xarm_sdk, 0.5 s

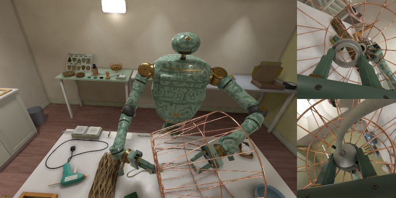R 572 -128 164, 35 94 -1, -25 9 -96, 38. L 539 82 188, 54 -81 -22, -55 -54 64, 47. Base. Camera 988 -114 794, -86 -9 -51, -13 99 3
right.set_servo_cartesian([572.1, -128.2, 164.5, -90.6, 15.5, -20.8])
right.set_gripper_position(297)
left.set_servo_cartesian([539.0, 82.2, 187.6, 109.2, -47.6, 19.3])
left.set_gripper_position(363)
base.move(0.0, 0.0, 0.0)

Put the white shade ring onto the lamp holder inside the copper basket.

right.set_servo_cartesian([571.7, -128.2, 164.8, -90.5, 15.5, -20.7])
right.set_gripper_position(0)
left.set_servo_cartesian([555.8, -14.8, 185.3, 101.8, -40.1, 9.0])
left.set_gripper_position(340)
